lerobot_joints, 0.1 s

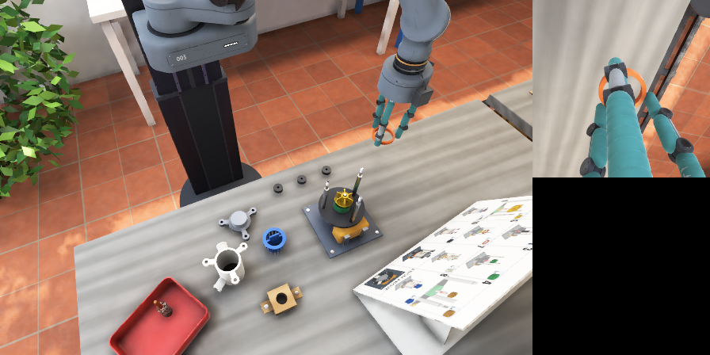R joints -53 12 50 91 -12 45 59, 474 397 963, 1 0 -100, -50 -87 -1, 56. Torso joints 884. Base. Camera 894 -88 1581, -55 20 -81, 39 92 -4
{"j1.pos": -52.7, "j2.pos": 12.0, "j3.pos": 50.3, "j4.pos": 90.9, "j5.pos": -12.2, "j6.pos": 44.6, "j7.pos": 59.4, "grip.pos": 44, "t1.pos": 884.1, "forward.pos": 0.0, "left.pos": 0.0, "turn_left.pos": 0.0}

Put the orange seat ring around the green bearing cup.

{"j1.pos": -49.6, "j2.pos": 11.7, "j3.pos": 44.2, "j4.pos": 91.0, "j5.pos": -14.4, "j6.pos": 52.4, "j7.pos": 54.3, "grip.pos": 38, "t1.pos": 884.0, "forward.pos": 0.0, "left.pos": -0.1, "turn_left.pos": 0.0}
